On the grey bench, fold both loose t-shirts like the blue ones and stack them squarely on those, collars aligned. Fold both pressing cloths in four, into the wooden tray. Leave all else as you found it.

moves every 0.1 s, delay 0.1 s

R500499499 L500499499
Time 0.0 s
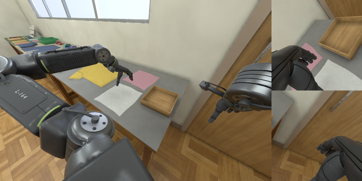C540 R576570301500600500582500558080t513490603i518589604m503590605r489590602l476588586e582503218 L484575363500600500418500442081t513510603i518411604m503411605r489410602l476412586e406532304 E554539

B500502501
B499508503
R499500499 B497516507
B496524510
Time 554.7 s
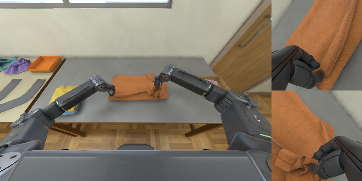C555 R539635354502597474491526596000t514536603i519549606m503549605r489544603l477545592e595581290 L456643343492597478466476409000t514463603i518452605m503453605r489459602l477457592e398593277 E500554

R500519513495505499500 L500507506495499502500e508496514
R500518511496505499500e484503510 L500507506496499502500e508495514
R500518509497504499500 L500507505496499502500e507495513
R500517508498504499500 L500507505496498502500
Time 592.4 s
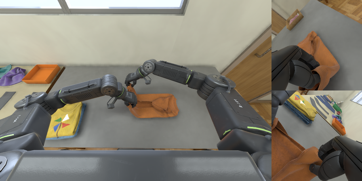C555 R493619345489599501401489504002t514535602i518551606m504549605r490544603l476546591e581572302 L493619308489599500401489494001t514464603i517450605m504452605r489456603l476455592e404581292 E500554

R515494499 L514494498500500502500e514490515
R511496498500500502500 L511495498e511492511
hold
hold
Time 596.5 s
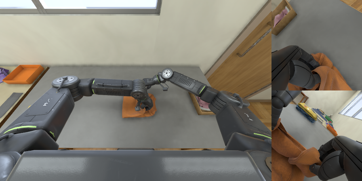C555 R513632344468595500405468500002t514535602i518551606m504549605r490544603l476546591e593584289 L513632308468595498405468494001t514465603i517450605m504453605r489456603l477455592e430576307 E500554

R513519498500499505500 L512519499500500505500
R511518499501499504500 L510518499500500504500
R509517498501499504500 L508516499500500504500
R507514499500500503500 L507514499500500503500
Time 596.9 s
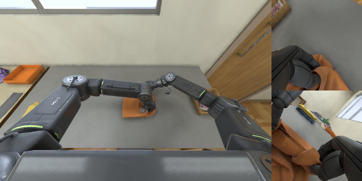C555 R518639344462593500407462500002t514535602i518551606m504549605r490544603l476546591e593590286 L517640308462593498408462495001t514465603i517450605m504453605r489456603l476455592e439577308 E500554

R506511499500500503500 L506511499500500503500
R504507499 L504507499
hold
L500501499
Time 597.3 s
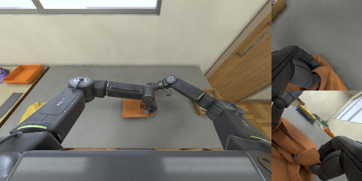C555 R520643344459591500409459499002t514535602i518551606m504549605r490544603l476546591e592592285 L519643308459591497409459495001t514465603i517450605m504453605r489456603l476455592e443579307 E500554

hold
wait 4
L498499499
hold
hold
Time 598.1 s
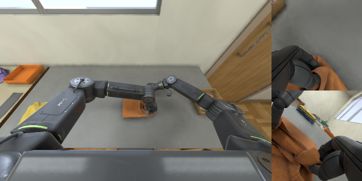C555 R520643344459591500409459499002t514535602i518551606m504549605r490544603l476546591e592592285 L519643308459591497409459495001t514465603i517450605m504453605r489456603l476455592e443579307 E500554

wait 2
R501502499 L501502499
R503504499 L503504499
R505506499 L505506499
R506507499 L506507499
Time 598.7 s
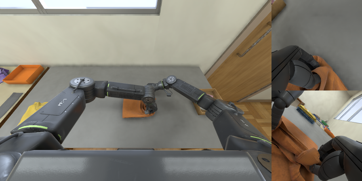C555 R521644344459591500409459500002t514535602i518551606m504549605r490544603l476546591e592592285 L520644308459591497409459495001t514465603i517450605m504453605r489456603l476455592e444579307 E500554

R506507499 L506507499
R505506499500500499500t500511496 L505507499501500499500i500510497
R504504499500500495500t500506498i499491497m500497498r500501500l500502500 L504504499501500494500t500491496i500508497m500502499r500499500l500498500
R503502499500500491500t499498501i499497499m500500499r500505500l500506501 L503502499501500489500t500500499i500503499m500499500r500495500l500495500
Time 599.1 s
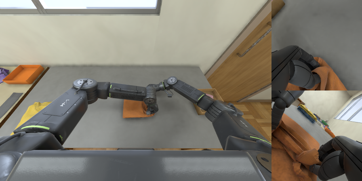C555 R523647344460592500408460500002t514535602i518551606m504549605r490544603l476546591e592593284 L522647308459591498409459494001t514465603i518450605m504453605r489456603l477455592e445581306 E500554

R502500500501500487500t498490502i500503500m500505500r500507499l500508500e504485509 L502500499501500486500t499509501i500497500m500494501r501493499l500493500
R502499499501500485500t498492502i500502500m500503500r500507500 L502499499501500484500t499508501i500498500m500496500r500494500
R502498499501500484500t499488501i500507500m500507500r500508500l500507500 L502499499501500484500t499512501i500492500m500493500r500492500l500493500
R503497499500500485500t500496500i500502500m500502500r500504500l500504500 L502499499501500484500t500505501i500497500m500498500r500496500l500496500
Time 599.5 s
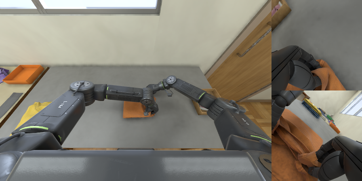C555 R524647344471596500404471499012t513528604i518552606m504553605r490551602l477553592e593589286 L523647308472596498404472494010t513471604i518449605m504448605r490450602l477449592e440583305 E500554

R502497500500500485500t500494500i500505500m500505500r500507500l500507500 L502498499501500484500t500507500i500494500m500494500r500493500l500492500
R502497500500500485500t500499500i500501500m500501500r500503500l500503500 L502498499501500483500t500502500i500498500m500497500r500496500l500496500
R502497499500500484500t500495500i500505500m500505500r500506500l500506500 L502498500502500483500t500505500i500494500m500494500r500493500l500493500
R502497499501500484500t500498500i500502500m500502500r500501500l500502500 L501498499501500483500t500502500i500498500m500498500r500498500l500498500
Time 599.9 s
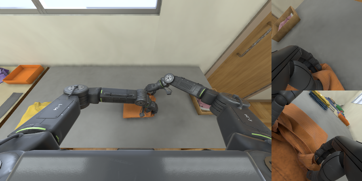C555 R526647344488599500401488500023t512521605i518557606m504557605r490558602l476560592e594584289 L525647308490599499401490494023t512479604i518443605m504443605r490443602l476441592e433586302 E500554

R502497499501500485500t500494500i500506500m500506500r500505500l500505500 L502497499501500484500t500506500i500494500m500494500r500494500l500494500
R503497499500500486500r500504500 L502498499501500485500r500496500e484506491
R506498499500500490500 L505498499501500489500
R509498499 L509499499
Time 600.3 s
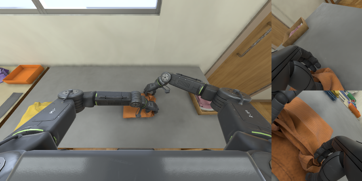C555 R527646344505600500400505500033t512516605i518562606m504562605r490563602l476564592e593580292 L526646308508600500401508494033t512483604i518438605m504437605r490437602l476436592e427590299 E500554

R512499499 L512499499
R513499499 L514499499
R514499499 L514499499
R514499499 L513500499
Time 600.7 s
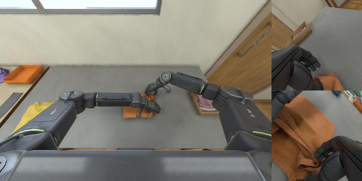C555 R531646344510599500401510500036t512515605i518564606m504564605r490564602l476565592e594579292 L530646308513599501401513494036t512485604i518436605m504436605r490436602l476434592e429591299 E500554

R513499499 L513500499
R513499499 L513499499
R513499499 L514499499
R513499499t500499500i500501500m500501500r500501500l501502500 L513499499t500501500i500499500m500499500r500499500l501499500
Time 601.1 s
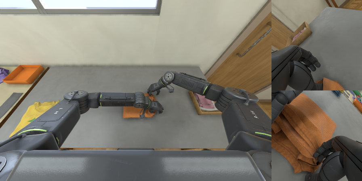C555 R536646344510600500400510499036t512515605i518564606m504564605r490564602l476565592e597578290 L535646308513599501401513494036t512485604i518436605m504436605r490436602l476434592e434592299 E500554

R510496499 L510496499500498500500
R507493499500499501500t500498500i500502500m500502500r500502500l500502500 L506493499500497500500t500503500i500498500m500498500r500497500l500497500
R505489499500499502500t500497500i500502500m500502500r500503500l500502500 L504489499500496501500i500498500m500498500
R504486499500499503500i500502500m500502500l500502500 L504486499500495501500i500497500m500498500l500498500
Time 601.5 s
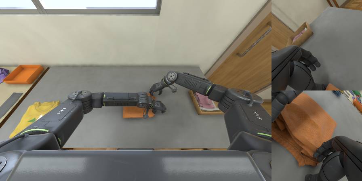C555 R539645344509600500400509499039t512514605i518565606m504565605r490565602l477567592e599577289 L538645308513599501401513492039t512487604i518435605m503435605r489434602l477432592e437592299 E500554

R505484499500499504500t500496500i500503500m500503500r500503500l500504500e507492498 L505483499500495502500t500503500i500496500m500497500r500497500l500497500
R505483499500499505500t500498500m500502500l500502500 L505482499500494502500i500497500l500498500
R506483499500499505500t500496500i500504500m500504500r500504500l500504500 L505483499500494502500t500504500i500497500m500496500r500496500l500497500
R505483499499500504500t501498500i500502500m500502500r500502500l500501500 L505484499500494502500m500498500r500498500
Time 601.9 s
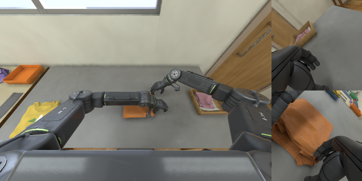C555 R541641344505600501400505498045t512510605i518568606m504568605r490568602l477571592e601575288 L540640308511599501401511487045t512489604i518431605m503432605r489431602l477429592e438592300 E500554

R504485499499500503500t501497500i500503500m500504500r500503500l500503500 L504486499500495502500t501503500i500497500m500497500r500497500l500498500
R503488499500500503500m500502500 L503488499500496502500l500498500
R501492499t500498500 L502492498
Lt500501500
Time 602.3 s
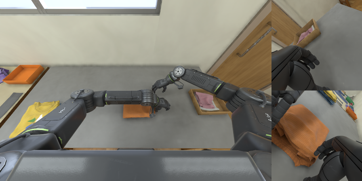C555 R542636344501600500400501498051t513508605i518571606m503571605r490572602l477574592e603574287 L541636308509600502402509481051t513492604i518429605m503429605r489428602l477426592e440591301 E500554

hold
hold
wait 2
R497499498500499500500 L495498500500498500500
R494499498500498500500i500501500m500501500r500501500 L490498500500495500500m500499500
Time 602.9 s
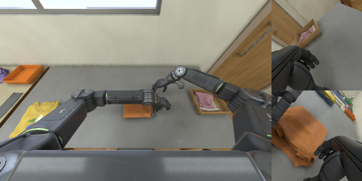C555 R543635344500600500400500498052t513507605i518571606m503572605r490572602l477574592e603574286 L542635308508600502402508480053t513493604i518428605m503428605r489428602l477426592e441591301 E500554

R491499497 L485498500500492500500
R488499497500497500500t500499500l500501500 L482498499500490500500t500501500i500499500r500499500l500499500
R487499497500497500500 L480498499500489501500
R486499497500496500500i500501500m500501500r500501500 L478498499499488501500
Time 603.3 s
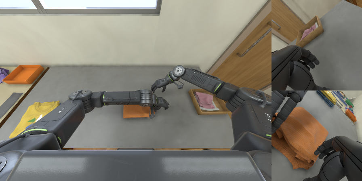C555 R541635344500600500400500496053t513506605i518572606m503572605r490573602l477575592e602574287 L538634309508600502404508473053t513493604i518428605m503428605r489428602l477425592e437592300 E500554

R485499497500496500500 L476498500499486501500
R484499496500496500500t500499500 L475499500499485501500t500501500m500499500r500499500e482504493
R483499495500495500500 L473499501500484502500
R483499495500495500500t500499500i500501500m500501500r500501500l500501500 L472499501500483502500t500501500i500499500l500499500
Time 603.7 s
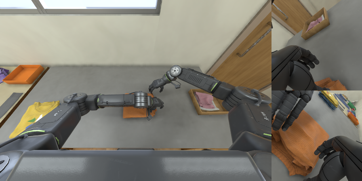C555 R535635343500600500400500490055t513506605i518573606m503573605r490574602l477575592e600575289 L530634309506600502410507457055t513494604i518427605m503427605r489426602l476425592e430594297 E500554

R483499495500495500500 L471499501499483502500
R482499495500495500500t500499500 L470500501499482502500t500501500m500499500r500499500
R482499495500495500500 L469499502499482502500
R482500495500495500500t500499500i500501500m500501500r500501500 L469500502499482502500t500501500i500499500
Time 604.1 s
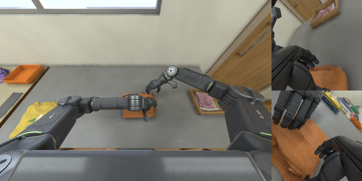C555 R531635342500600500401500485056t513505605i518574606m503574605r489574602l477576592e597575291 L521634310504600503419505442056t513495604i518427605m503427605r489426602l476424592e425596294 E500554

R481502495500495500500 L467500502499481501500
R481504495500495500500t500499500l500501499 L466502503499481501500t500501500m500499500
R480507494500494500500 L464504504500481501500l500499500
R481509494500494500500t500499500i500501500m500501500r500501500e486503507 L463506505499482501500r500499500
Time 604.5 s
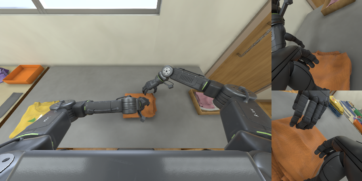C555 R524636341500600500402500479058t513504605i518574606m503575605r489575602l477575592e593577294 L509634311502600502435503424058t513496604i518426605m503426605r489425602l476424592e417598288 E500554

R483510494501495500500l500503499 L463507505499482501500
R486511495501495500500 L466508505499483501500t500501500i500499500l500499500e480498487
R490511496500496500500 L470510504499483501500
R494511497500496500500 L476511504499484501500
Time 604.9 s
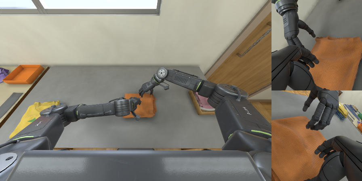C555 R519639339500600500404500473059t513504605i518575606m503575605r489576602l477576591e590578295 L499636313501600501450502414058t513496604i518426605m503425605r489425602l476423591e411598284 E500554

R496511498 L482512503499485501500e495499497
R499512498 L488512501500486501500m500499500e498488510
R500512499 L493513501500490501500e500487513
R500511499 L496515500500493501500e502493509
